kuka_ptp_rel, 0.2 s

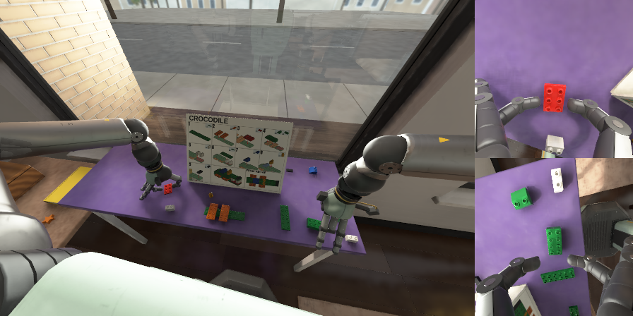R joints 117 46 -126 130 -66 4 -6, 407 -222 77, 0 0 -100, -100 8 0, 38, tips 0 -29 129, 23 103 129, 0 27 131, -23 103 129. L joints 106 69 -126 113 -69 -3 -109, 430 396 7, -1 0 -100, 49 -87 -1, 38, tips 0 29 129, 23 -101 131, 0 -27 131, -23 -101 131. Torso joints 594. Base. Camera 132 18 610, 66 15 -73, 21 -98 0

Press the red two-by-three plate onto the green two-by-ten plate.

R: GRIP(38.4)
L: PTP_REL {A1 -0.58, A2 -0.13, A3 -0.13, A4 -0.29, A5 0.60, A6 -0.30, A7 -0.18}
L: GRIP(27.4)
L: SET_thumb({thumb_x 0.0, thumb_y -6.2, thumb_z 0.0})
L: SET_middle({middle_x 0.0, middle_y 6.2, middle_z 0.0})
